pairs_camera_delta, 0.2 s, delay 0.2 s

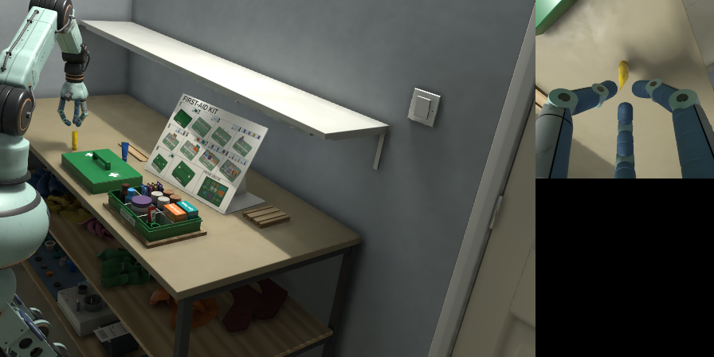R -698 -205 2029, -14 92 37, -89 -28 36, 20, tips 0 -18 147, 16 9 147, -15 9 146. Base. Camera 779, 14 -92 -38

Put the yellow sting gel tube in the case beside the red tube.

position x=+0 y=+1 z=+3 rotation rx=+0.2 ry=-0.2 rz=-0.6 grip=+12 thumb thumb_x=+0 thumb_y=-6 thumb_z=+0 index index_x=+5 index_y=+3 index_z=+0 middle middle_x=-6 middle_y=+2 middle_z=+1 | base forward=+0 left=+0 turn_left=+0.0
